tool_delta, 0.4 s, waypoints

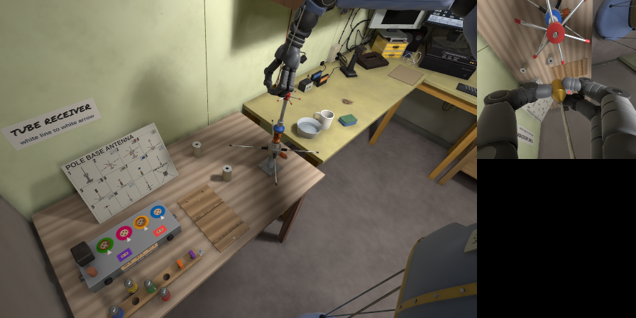R 157 541 834, -30 93 -20, 40 -7 -92, 9, tips 0 -17 158, 15 18 160, -15 10 160. Base. Camera 1837, 5 74 67, 100 -6 0

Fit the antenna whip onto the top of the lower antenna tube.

R540493484501500505491t500504498i500493496m500499500 B500500500
